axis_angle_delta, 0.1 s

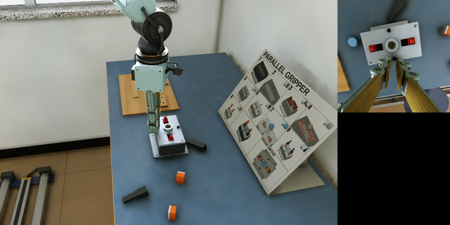R 735 227 99, 0 0 -100, -32 -95 0, 13. Camera 628 -513 710, 16 78 -60, 98 -20 1

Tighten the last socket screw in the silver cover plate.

position: -0.1 -0.4 0.0; rotation: 0.00 0.00 1.00 19.5
